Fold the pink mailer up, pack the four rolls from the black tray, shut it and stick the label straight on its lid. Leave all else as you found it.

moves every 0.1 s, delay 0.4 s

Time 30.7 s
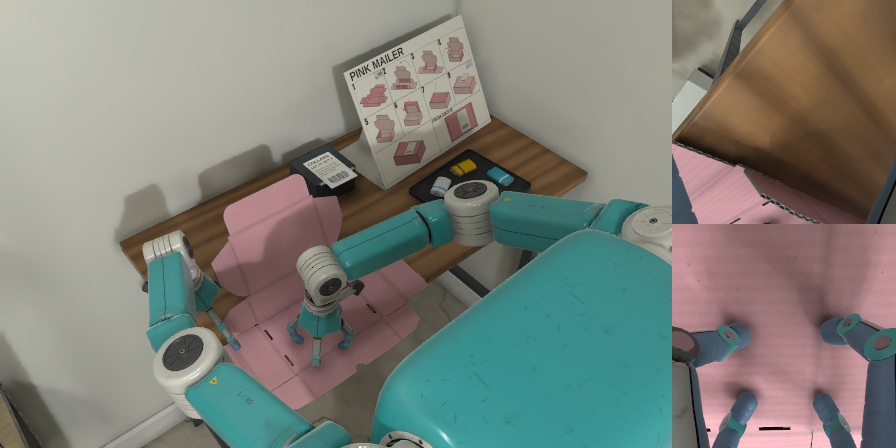C544 R493756432498600503487503401066t500462622i541500623m500541623r463500621e562692455 L440750442519597514439500579126t500605599i604500601m500396601r395500599e455684369

L510495485499501501500
L505497491
Lr495500492
L501500500500501500500
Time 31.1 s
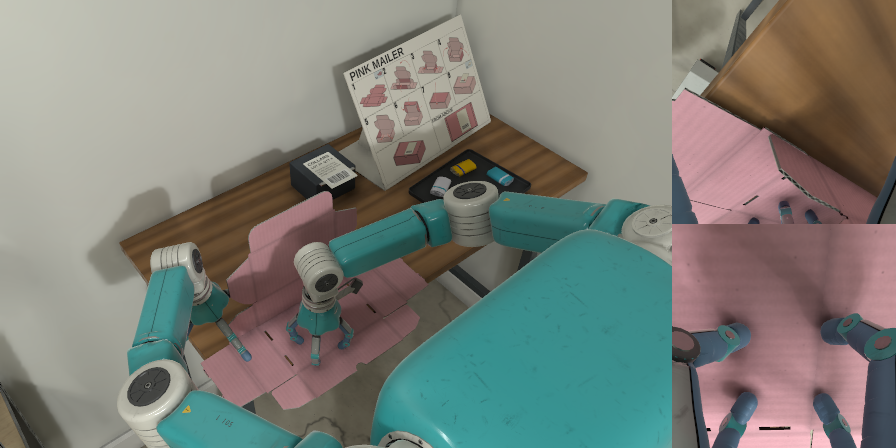C544 R493756432499600501487501401066t500462622i541500623m500541623r463500621e561692455 L446747435520597515439500579126t500605599i604500600m500396600r395500599e446686357

hold
L500499500r495500492
L499499501
L492504511502500500500
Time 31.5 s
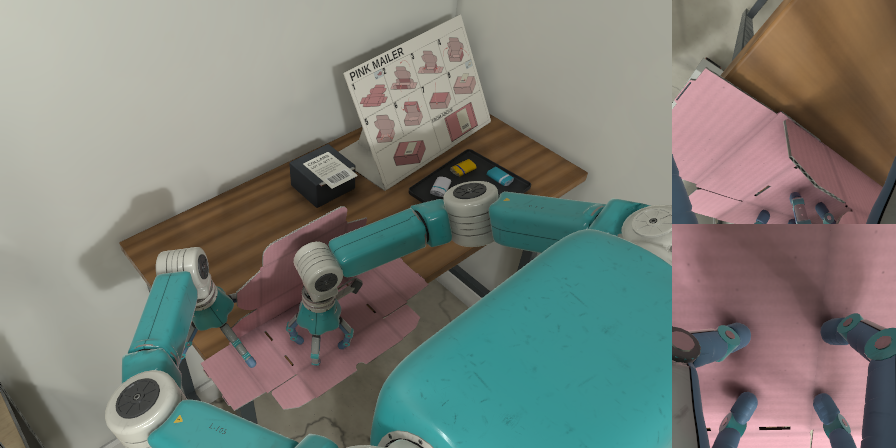C544 R493756432499600501487501401066t500462622i541500622m500541623r462500622e561692454 L448746432519597514439501579126t500605599i604500600m500396600r395500599e443685353

L484509522505499501500r495500492
L480512527505498503500r495500492
L480512525504498506500r495500492
L482512521501498508500
